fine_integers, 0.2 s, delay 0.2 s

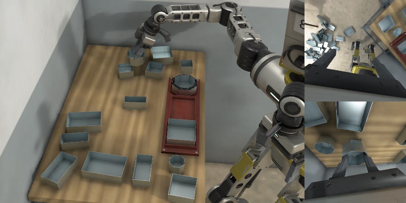R 321 -631 108, 45 -14 -88, 29 96 -1, 48. L 283 191 303, 0 0 -100, 0 -100 0, 110. Base. Camera 824 610 1065, -31 -66 -68, -91 42 1
32059,-63052,10793,3814,26269,-1074,4833,28289,19101,30300,-31412,10,11,11000,0,0,0

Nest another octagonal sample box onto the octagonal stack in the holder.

29324,-51957,10696,-3171,26349,752,5866,28323,19087,30302,-31415,11,8,11000,-2,-3,-1
